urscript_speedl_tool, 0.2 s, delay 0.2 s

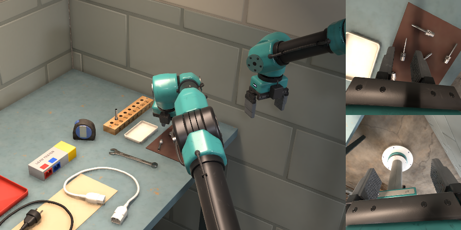R 304 818 1312, 0 100 0, 90 0 44, 94. L 36 991 1480, 13 91 39, 95 1 -32, 33. Camera 1047, 2 55 84, 100 -4 0

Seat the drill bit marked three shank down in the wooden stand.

speedl(in_tool([0.000, 0.000, 0.000, 0.00, 0.00, 0.00]), a=5) # right
rq_move(0) # right
speedl(in_tool([-0.017, 0.009, 0.049, -0.03, 0.00, 0.05]), a=5) # left
rq_move(166) # left
